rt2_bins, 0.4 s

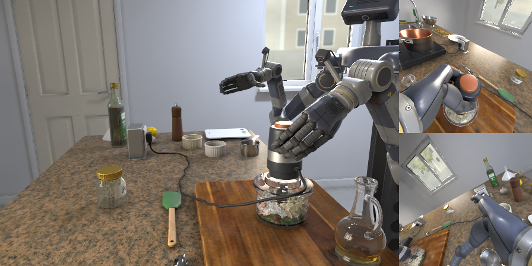R 519 -52 274, 29 89 -34, 95 -31 0, 96, tips 15 -36 106, 21 130 107, 4 130 108, -12 131 105, -30 124 85. L 542 515 215, 60 -37 -71, -53 -85 0, 67, tips 14 -8 125, 20 -93 128, 3 -88 125, -12 -90 122, -28 -92 108. Camera 777 1154 403, -7 -97 -25, -100 8 -2

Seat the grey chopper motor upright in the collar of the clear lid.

0 128 128 128 128 128 128 0 128 128 128 128 128 128 128 128 128 128 128 128 128 128 128 128 128 120 128 128 128 115 128 128 128 128 128 128 128 128 128 128 128 128 128 128 128
